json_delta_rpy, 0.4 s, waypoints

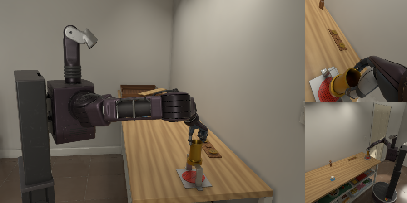R 533 -192 182, -1 0 -100, 100 5 -1, 50, tips 13 8 105, 20 71 105, 6 71 105, -8 33 49, -18 33 44. Base. Camera -157 -1006 627, 48 84 -25, 87 -48 4

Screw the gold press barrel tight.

{"arm": {"position": {"x": -0.1, "y": 0.2, "z": -0.1}, "rotation": {"roll": -0.6, "pitch": -0.4, "yaw": -51.1}, "grip": 0.44, "thumb": {"thumb_x": 0.9, "thumb_y": 17.3, "thumb_z": -1.8}, "index": {"index_x": -1.4, "index_y": -11.2, "index_z": -0.8}, "middle": {"middle_x": -0.3, "middle_y": -10.1, "middle_z": -1.8}, "ring": {"ring_x": -1.0, "ring_y": 1.0, "ring_z": -1.1}, "little": {"little_x": 0.0, "little_y": 1.0, "little_z": -1.1}}, "base": {"forward": -0.1, "left": 0.0, "turn_left": 0.0}}
